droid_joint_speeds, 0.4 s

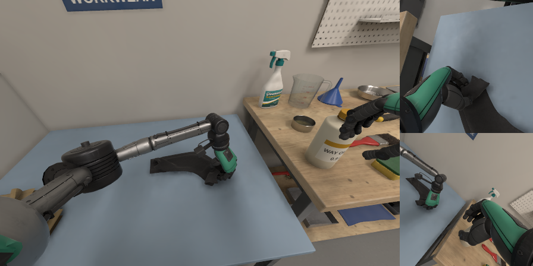R joints 67 96 -40 137 98 -51 12, 411 -213 1112, 21 15 -97, 79 55 26, 30, tips 15 24 124, 21 69 125, 4 69 125, -13 70 122, -28 72 109. L joints 69 24 -72 80 75 -84 -59, 495 61 821, 14 38 -91, 33 85 40, 19, tips 15 -29 125, 21 -64 125, 4 -62 126, -12 -63 122, -28 -67 110. Torso joints 252. Base. Head 14 33. Camera 138 21 1316, 75 20 -63, 24 -97 -3

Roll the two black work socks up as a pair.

[0.00, -0.01, 0.00, 0.00, 0.00, 0.00, 0.00, 0.69, 0.000, 0.000, 0.000, 0.000, 0.000, 0.000, 0.000, 0.000, 0.000, 0.000, 0.000, 0.000, 0.000, 0.000, 0.000, -0.03, 0.05, 0.07, -0.04, 0.11, 0.02, -0.12, 0.95, 0.002, -0.015, -0.005, 0.000, 0.012, -0.002, 0.000, 0.006, -0.002, 0.000, 0.016, 0.000, 0.000, 0.024, 0.000, 0.000, 0.000, 0.000, 0.000, 0.00, 0.00]
